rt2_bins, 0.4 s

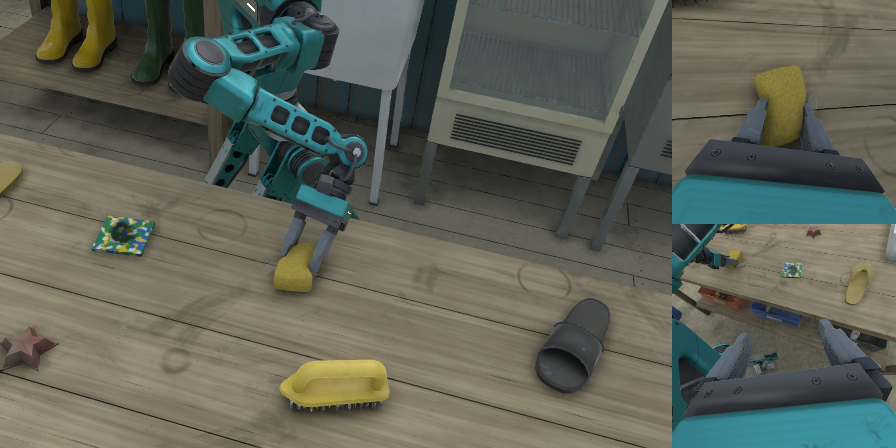R 316 -45 1143, 23 73 -65, 96 -28 2, 94. L 239 557 884, 62 38 -69, 52 -85 0, 47. Camera 703 1317 1771, -43 -61 -67, -86 50 9

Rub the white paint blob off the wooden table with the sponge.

0 128 128 128 128 128 128 0 134 130 127 128 128 128 129
